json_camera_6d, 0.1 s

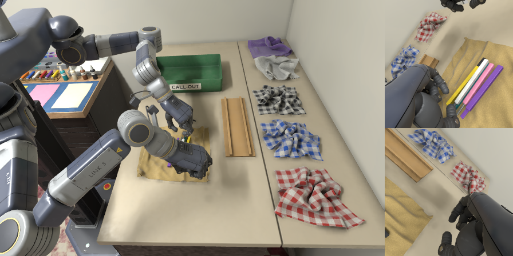R 3 123 669, 7 71 70, 99 -12 2, 9, tips 18 30 106, 18 64 108, 6 43 74, -10 40 66, -22 39 60. L -41 19 836, 7 71 70, -84 -33 42, 10, tips 18 -29 107, 18 -65 108, 7 -43 74, -10 -40 66, -21 -39 59. Base. Camera 641, -7 -72 -70
{"right": {"position": [0.003, 0.123, 0.669], "rotation": [-0.096, -0.691, 0.716, 0.993, -0.116, 0.021], "gripper": 0.009, "thumb": [0.018, 0.030, 0.106], "index": [0.018, 0.064, 0.108], "middle": [0.006, 0.043, 0.074], "ring": [-0.010, 0.040, 0.066], "little": [-0.022, 0.039, 0.060]}, "left": {"position": [-0.041, 0.019, 0.836], "rotation": [-0.533, 0.618, -0.578, -0.843, -0.330, 0.424], "gripper": 0.010, "thumb": [0.018, -0.029, 0.107], "index": [0.018, -0.065, 0.108], "middle": [0.007, -0.043, 0.074], "ring": [-0.010, -0.040, 0.066], "little": [-0.021, -0.039, 0.059]}, "base": [0.000, 0.000, 0.000]}

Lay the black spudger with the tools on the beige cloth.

{"right": {"position": [0.003, 0.123, 0.669], "rotation": [-0.096, -0.691, 0.717, 0.993, -0.116, 0.021], "gripper": 0.009, "thumb": [0.018, 0.030, 0.106], "index": [0.017, 0.064, 0.108], "middle": [0.006, 0.043, 0.074], "ring": [-0.010, 0.040, 0.066], "little": [-0.022, 0.039, 0.060]}, "left": {"position": [-0.041, 0.003, 0.847], "rotation": [-0.652, 0.557, -0.514, -0.755, -0.415, 0.509], "gripper": 0.010, "thumb": [0.018, -0.030, 0.107], "index": [0.018, -0.065, 0.108], "middle": [0.007, -0.043, 0.074], "ring": [-0.010, -0.040, 0.065], "little": [-0.021, -0.039, 0.059]}, "base": [0.000, 0.000, 0.000]}
